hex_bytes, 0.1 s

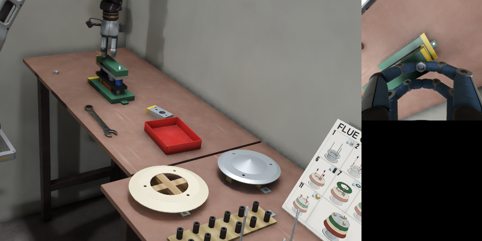R -208 670 1805, 0 100 0, -4 0 100, 12, tips 18 -15 131, 18 13 131, -18 6 128, -18 -5 127. Camera 1650, 5 45 89, 99 -10 0

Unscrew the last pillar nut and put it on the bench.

8058318007FB802542FFF800800800800800800800800800800800800
